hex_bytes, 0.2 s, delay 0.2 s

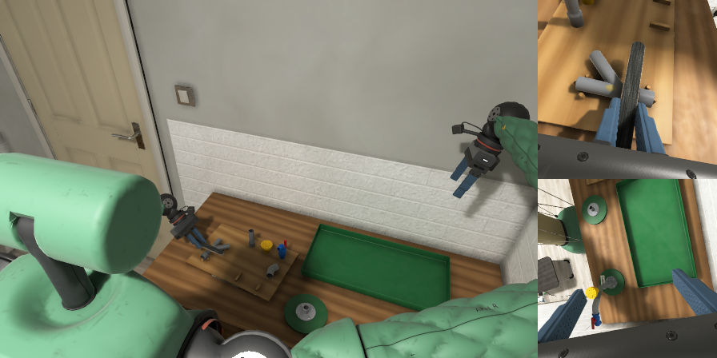R 518 607 782, -36 93 -6, 37 20 91, 110. L -297 1037 977, 61 72 -32, -49 2 -87, 20. Camera 1854, -1 59 80, 100 2 0

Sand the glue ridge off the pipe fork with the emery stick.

8058118078018007FE0007FB8047FC8018007FFFFF
